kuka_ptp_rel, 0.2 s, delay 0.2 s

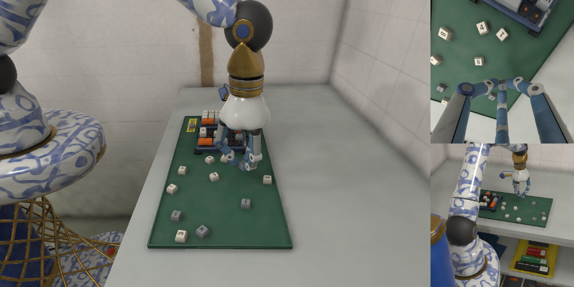R joints -2 42 -16 83 12 56 -12, 590 -81 61, 0 -1 -100, 100 -9 0, 15, tips 0 -16 147, 13 7 147, -13 7 147. Torso joints 498. Base. Camera 554 -497 372, -4 84 -54, 100 3 -3

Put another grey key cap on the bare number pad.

PTP_REL {A1 -1.81, A2 -1.20, A3 3.31, A4 1.80, A5 -2.23, A6 -1.02, A7 -6.58}
GRIP(0.3)
